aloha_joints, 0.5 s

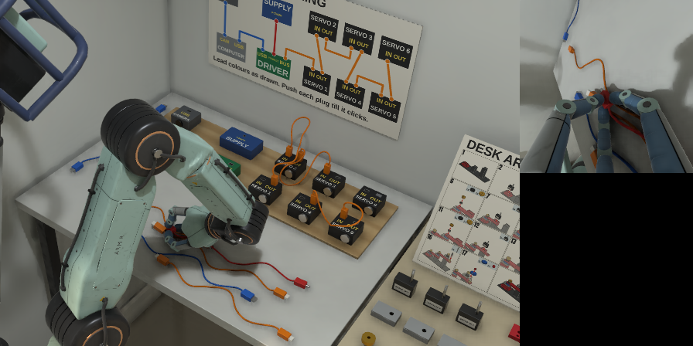R joints 21 4 133 60 70 28, 323 85 15, 5 80 -60, -1 -60 -80, 12, tips 0 -13 147, 15 5 146, -13 3 146. Torso joints 56. Base. Camera -564 -673 1152, 66 40 -64, 56 -83 5
[0.362, 0.070, 2.314, 1.046, 1.228, 0.496, 0.08, 0.000, -0.013, 0.147, 0.015, 0.005, 0.146, -0.013, 0.003, 0.146, 0.056, 0.000, 0.000, 0.000]

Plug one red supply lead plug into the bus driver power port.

[0.356, 0.089, 2.319, 1.057, 1.210, 0.476, 0.17, 0.000, 0.015, 0.128, -0.019, -0.011, 0.119, 0.021, -0.012, 0.119, 0.056, 0.000, 0.000, 0.000]
